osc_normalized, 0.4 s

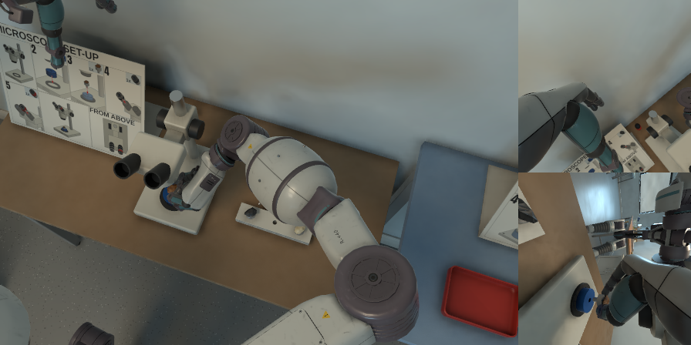R 586 27 97, -10 73 -67, -99 -17 -4, 10, tips 22 36 153, 24 77 154, 9 56 79. L 667 193 497, 0 0 -100, -100 0 0, 119, tips 21 14 152, 30 -130 154, 6 -130 154. Base. Camera 346 -333 1107, 35 18 -92, 48 -88 1

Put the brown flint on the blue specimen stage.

[-0.004, 0.030, -0.002, -0.007, 0.001, 0.005, 1.00, 0.000, 0.000, 0.000, 0.000, 0.000, 0.000, 0.000, 0.000, 0.000, 0.000, 0.000, 0.000, 0.000, 0.000, 0.000, -1.00, 0.000, 0.000, 0.000, 0.000, 0.000, 0.000, 0.000, 0.000, 0.000, 0.000, 0.000, 0.000]
